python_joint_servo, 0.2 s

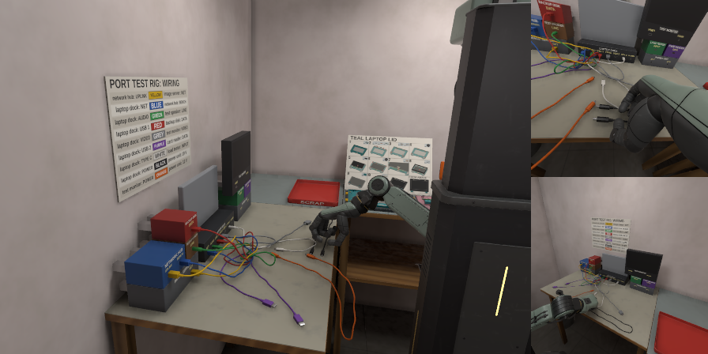R joints -48 -14 125 34 -78 -11, 197 367 19, -38 20 -90, 34 94 6, 6, tips 22 39 129, 24 74 131, 8 52 90, -13 48 80. Torso joints 614. Base. Camera -871 313 545, 94 23 -27, 24 -97 1
arm.servo_j([-0.843, -0.248, 2.183, 0.600, -1.370, -0.189])
arm.gripper.move(0.006)
arm.move_thumb(0.022, 0.039, 0.129)
arm.move_index(0.024, 0.074, 0.131)
arm.move_middle(0.008, 0.052, 0.090)
arm.move_ring(-0.013, 0.048, 0.080)
torso.move(0.614)
base.move(0.000, 0.000, 0.000)

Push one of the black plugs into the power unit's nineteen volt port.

arm.servo_j([-0.867, -0.262, 2.157, 0.593, -1.325, -0.193])
